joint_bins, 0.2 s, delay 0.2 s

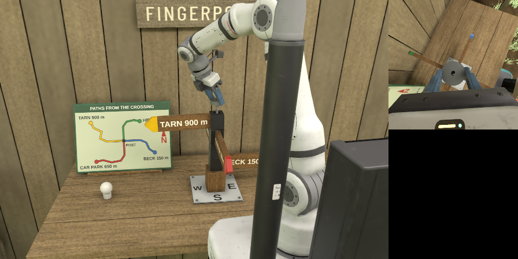R joints -25 14 100 -32 70 -78, 547 102 395, 21 -46 -87, -91 -42 1, 49. Torso joints 495. Base. Camera -523 367 752, 90 -15 -40, -17 -99 0

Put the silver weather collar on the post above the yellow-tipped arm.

129 128 129 128 127 128 92 128 128 128 128
